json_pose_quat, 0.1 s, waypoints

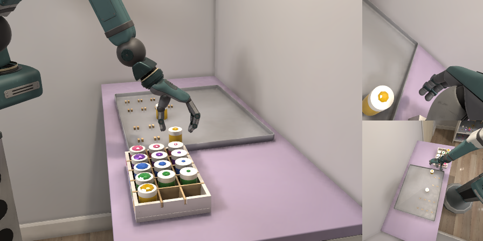R 260 -472 87, -7 -4 -100, 47 -88 0, 61, tips 15 9 125, 21 85 125, 4 85 125. Base. Camera -596 -1022 504, 79 49 -37, 52 -85 -2
{"arm": {"position": [0.260, -0.472, 0.087], "rotation": [0.012, 0.969, 0.243, -0.041], "gripper": 0.061, "thumb": [0.015, 0.009, 0.125], "index": [0.021, 0.085, 0.125], "middle": [0.004, 0.085, 0.125]}, "base": [0.000, 0.000, 0.000]}

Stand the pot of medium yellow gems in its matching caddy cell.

{"arm": {"position": [0.302, -0.438, 0.086], "rotation": [0.015, 0.951, 0.306, -0.048], "gripper": 0.062, "thumb": [0.015, 0.008, 0.125], "index": [0.021, 0.086, 0.125], "middle": [0.004, 0.086, 0.125]}}
